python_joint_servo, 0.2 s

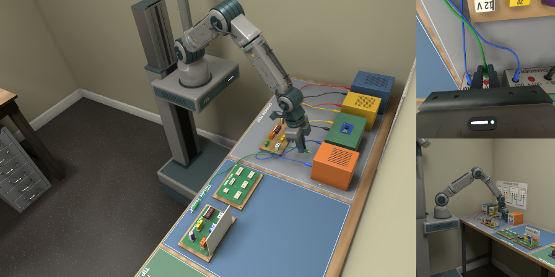R joints 19 49 11 93 -8 25 -12, 664 -105 69, 26 3 -97, -9 100 0, 10. Torso joints 536. Camera 977 -909 948, -52 52 -68, 78 61 -13
arm.servo_j([0.330, 0.848, 0.185, 1.620, -0.132, 0.436, -0.202])
arm.gripper.move(0.010)
torso.move(0.536)

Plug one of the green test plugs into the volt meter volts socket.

arm.servo_j([0.318, 0.896, 0.175, 1.564, -0.130, 0.445, -0.190])
arm.gripper.move(0.000)
